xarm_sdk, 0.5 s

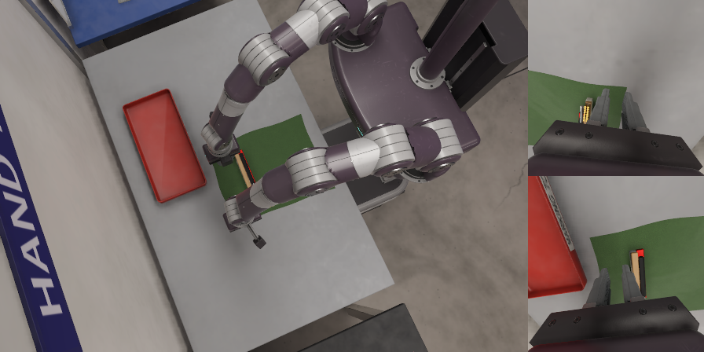R 500 -70 63, 0 1 -100, -100 1 0, 24. L 519 129 61, -1 0 -100, 100 0 -1, 25. Base. Camera 522 322 1462, -8 -21 -98, -92 40 -1
right.set_servo_cartesian([499.5, -70.3, 62.8, -179.7, 0.5, -90.5])
right.set_gripper_position(215)
left.set_servo_cartesian([518.6, 128.5, 61.4, -179.5, -0.1, 90.0])
left.set_gripper_position(226)
base.move(0.0, 0.0, 0.0)

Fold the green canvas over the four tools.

right.set_servo_cartesian([518.1, -100.8, 48.2, -179.5, 0.1, -90.5])
left.set_servo_cartesian([522.3, 97.6, 48.8, -179.6, 0.3, 89.9])
